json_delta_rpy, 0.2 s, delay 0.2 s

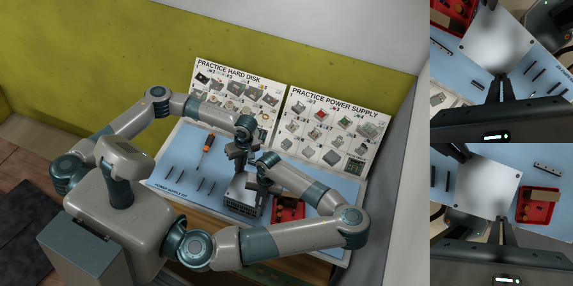R 456 -277 109, 0 0 -100, 31 -95 0, 8. L 558 -134 109, 0 0 -100, -82 58 0, 8. Base. Camera -365 -507 1496, 55 29 -78, 51 -86 4

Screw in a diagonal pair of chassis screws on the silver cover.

{"right": {"rotation": {"roll": -0.1, "pitch": 0.0, "yaw": -24.3}, "grip": 0.00}, "left": {"position": {"x": 0.3, "y": 0.1, "z": -0.1}, "rotation": {"roll": -0.2, "pitch": 0.0, "yaw": -24.3}, "grip": 0.00}}
